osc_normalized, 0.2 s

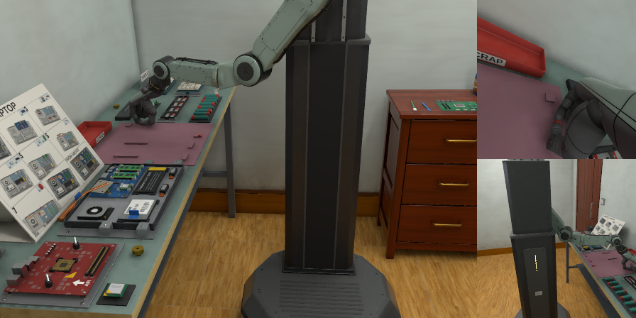R -198 -659 -1, 0 0 -100, -50 -87 0, 0, tips 23 42 128, 25 68 130, 8 52 86, -14 48 76. Base. Camera 1442 -106 618, -90 -11 -41, -11 99 -4

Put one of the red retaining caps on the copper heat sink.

[0.000, -0.001, 0.042, 0.000, 0.000, 0.000, 1.00, -0.002, 0.010, -0.001, 0.001, -0.016, -0.005, 0.000, 0.001, -0.024, 0.000, 0.000, -0.012, 0.000, 0.000, 0.000]
